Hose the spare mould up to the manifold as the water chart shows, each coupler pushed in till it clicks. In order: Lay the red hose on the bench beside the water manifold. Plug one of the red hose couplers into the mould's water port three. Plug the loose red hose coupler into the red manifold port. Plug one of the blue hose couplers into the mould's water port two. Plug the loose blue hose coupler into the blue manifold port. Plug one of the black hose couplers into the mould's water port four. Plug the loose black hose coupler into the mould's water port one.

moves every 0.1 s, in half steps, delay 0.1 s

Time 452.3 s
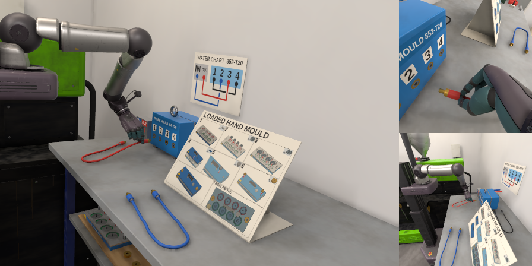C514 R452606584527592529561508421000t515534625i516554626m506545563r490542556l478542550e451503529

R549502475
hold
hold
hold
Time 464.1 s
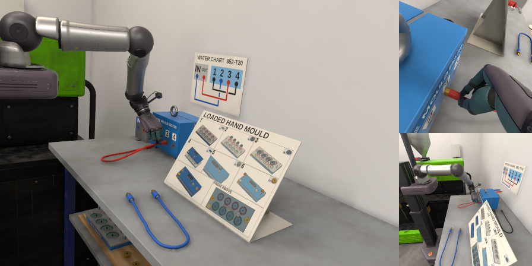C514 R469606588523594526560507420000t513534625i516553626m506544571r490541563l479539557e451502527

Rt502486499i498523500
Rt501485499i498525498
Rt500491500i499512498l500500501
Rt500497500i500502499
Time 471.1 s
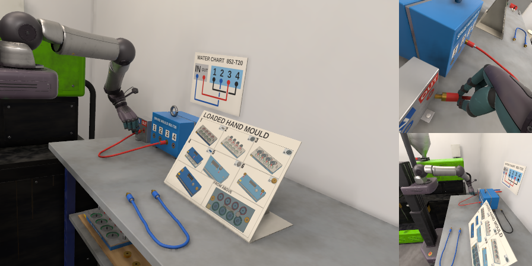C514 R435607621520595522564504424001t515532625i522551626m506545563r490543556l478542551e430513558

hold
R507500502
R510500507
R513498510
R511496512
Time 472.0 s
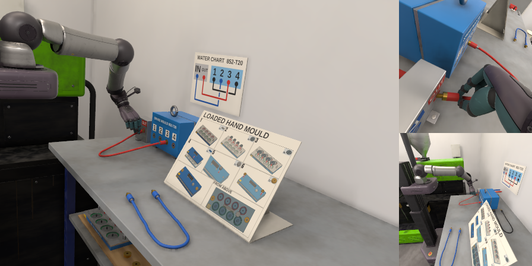C514 R436607625520596521564504423000t514533624i522551626m506545563r490543556l478542551e427514561

R491492522t503521493i499478490
Rt504523491i501474487
R499496506t506522492i505475489
Rt505517495i503481492m500499501r500500501l500500501
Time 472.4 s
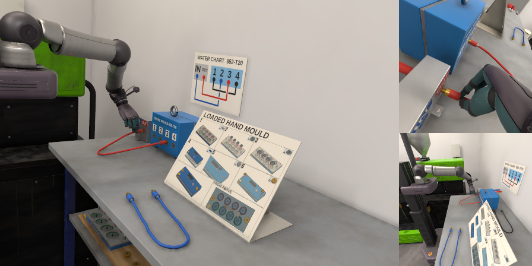C514 R435606628520596521563504422000t511534624i516552626m506545563r490543556l478542551e425515562

Rt505511497i503487495m500499503r500499502l501499502
Rt504508498i501490496m500499504r500498504l501499503
Ri500489496m500499505r500498504l501499503
R504498505r500499504l500499503
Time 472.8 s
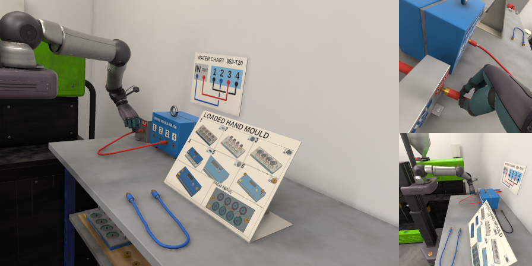C514 R434606628520596521563504422000t512534624i517554626m506544566r490542559l479541553e425515562

R507498512m500500503
R510498520502500499500m500500502r500500502l500499502
R516496525
R519496526m500500501
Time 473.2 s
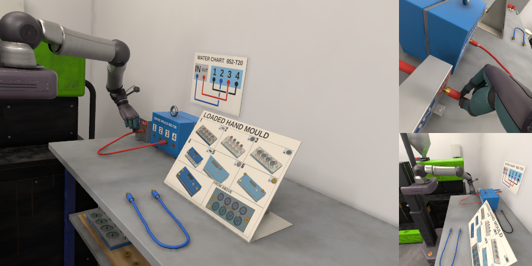C514 R435606629520596520563503422000t512535624i516554626m506544569r490541562l478540556e423516564

R525496526
R528496527t503507498i503484495
Rt503507498i503482494
Rt503507498i504480494
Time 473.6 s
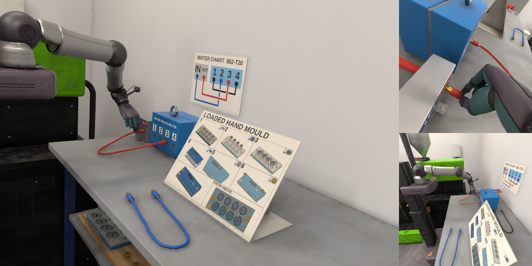C514 R435606630520596519562503422000t513539623i515559627m506544570r490541562l478539556e422516565

Rt506505499i503483495
hold
hold
R508504511
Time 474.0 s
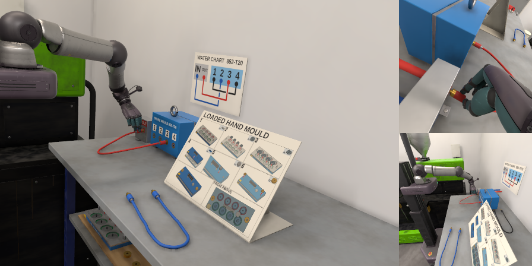C514 R437605632520596520563503422000t504537622i516557627m506544570r490541562l478539556e422516565

R508504511
hold
Rt512506500i502485495
R506504508t512504500i502488496m500500501r500500501l501500501
R504502505t511498501i500498498m500500502r500500502l501500502
R501502502t511492502i499509500m500500504r500499503l500500502
R502500499t511491502i499509498r500500502l500500502
R500500493t509493501i500508497r500500502
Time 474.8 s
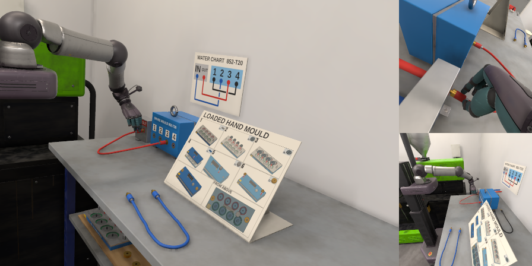C514 R438605632521596521563504422006t512531624i515562627m506544573r490540565l479539558e422516565

Rt503497500i500506497r500500501
R492494489t501499500i500502500
R488496487t499500500
R489498488
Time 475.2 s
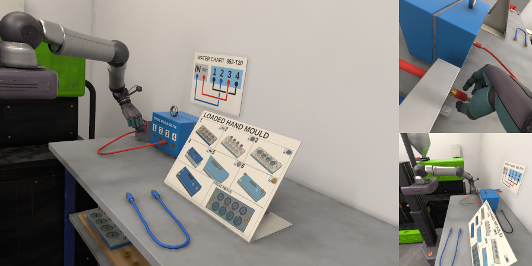C514 R437605632521595521563504422014t516527624i515568624m506544574r490540566l479539559e423515564

hold
hold
R499498496
hold
hold
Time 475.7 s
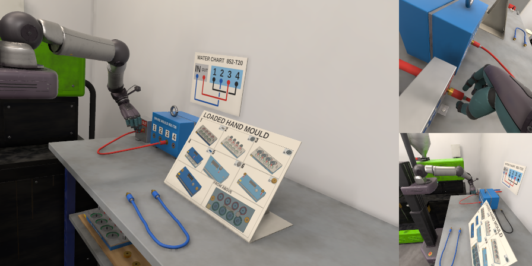C514 R436605630521596521563504422014t515527624i515567625m506544574r490540566l479539559e424515564

R493508490t500505500i500496500
R486516485
R486516485t500505500i500496500
Rt499505500i500496500
Ri500496500
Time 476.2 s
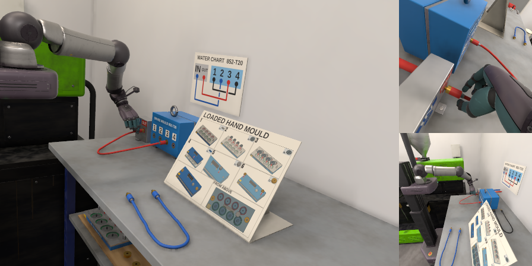C514 R434608629521595521563504422007t515532624i515563625m506544574r490540566l479539559e424516563

Rt499504500i500496500
Rt500505500i500496500
Rt500505500i500496500
Rt500505500i500495500
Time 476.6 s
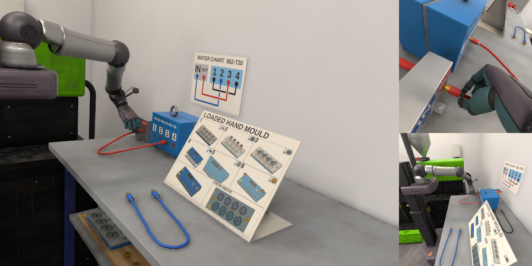C514 R434608629521595521563504422000t515536625i516559625m506544574r490540566l479539559e424516563

Rt501505498i501495498
Rt502516495i503485495m500500498r500500498l500500498
Rt503526490i504476490m500500497r500500497
Rt503528488i505473488l501500497
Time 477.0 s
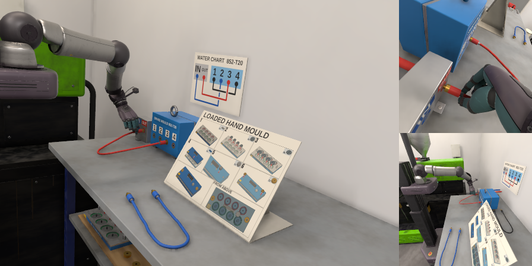C514 R434608629521596521563504422000t515538625i516557626m506544573r490540565l479539558e424516563

R501496502t504533484i505468483m500500497r500500497
R507494510t505537480i506464479m500500497r500500497l501501498
R510492517m500500497l500500498
R516490521t506537480m500500497r500500497l500500498
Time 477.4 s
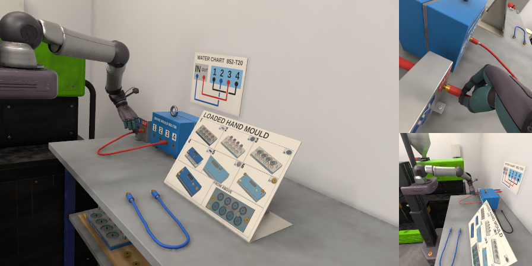C514 R434608629520596521563504422000t514540624i516557626m506544569r490540561l479540556e423516564

R520492523m500500497l500500498
R522494523t507534481m500500497r500500497l500501498
R524494525m500500497l500501498
hold
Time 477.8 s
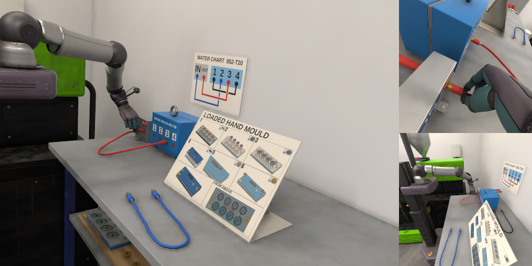C514 R435608631520596520562504422000t512543623i516558626m506544566r491540558l479540553e421517565

Rt508532482i508462478m500500497r499501499l500501498
R520490513
hold
Rm500501499r500501499
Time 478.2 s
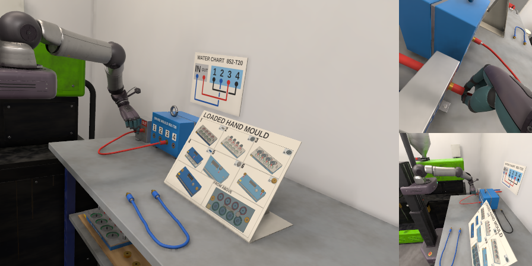C514 R435608632519596520562504422000t511545622i516559626m507545562r490542556l478541551e420518566

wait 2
R512492506r500502499
R506494501
R499496496
R494496492
